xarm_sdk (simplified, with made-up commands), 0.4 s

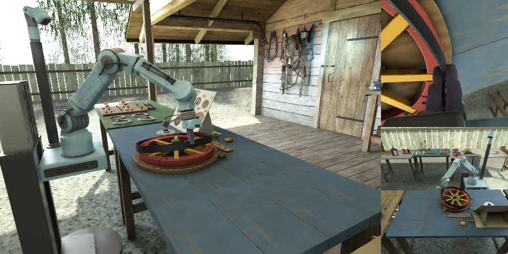R 480 -474 122, 2 -22 -97, -2 -97 22, 2. Base. Camera 94 -1268 413, 42 87 -25, 90 -44 -3
arm.set_servo_cartesian([479.5, -474.2, 122.2, 167.1, -1.2, -0.9])
arm.set_gripper_position(28)
base.move(0.0, 0.0, 0.0)

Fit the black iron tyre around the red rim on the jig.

arm.set_servo_cartesian([479.5, -477.5, 113.6, 167.6, -1.4, -0.8])
arm.set_gripper_position(0)
base.move(0.0, -0.2, 0.0)
